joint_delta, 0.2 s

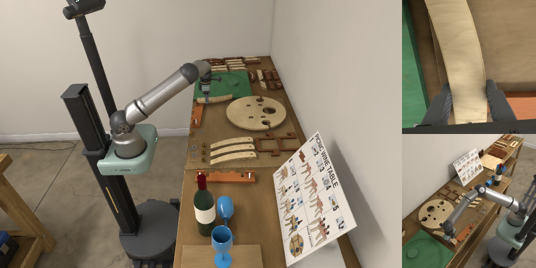R joints -20 63 58 81 -55 67 -95, 410 484 50, -1 -1 -100, 1 -100 1, 41. Torso joints 540. Base. Camera 501 -976 929, -8 78 -62, 100 4 -8

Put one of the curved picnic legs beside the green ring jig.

R499503497501497495502460 B500500500
